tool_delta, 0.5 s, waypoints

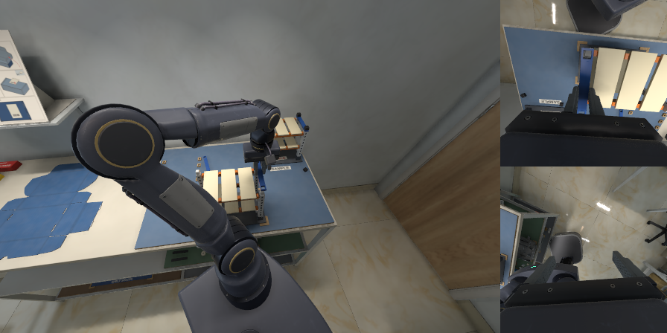R 513 329 -61, 0 100 0, 61 0 -80, 110. L 34 464 386, 0 100 0, -99 0 -13, 18. Base. Head 53 49. Camera 725, 0 75 66, 100 0 0

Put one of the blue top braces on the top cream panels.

L502502514500500501482 B500500500 E499500
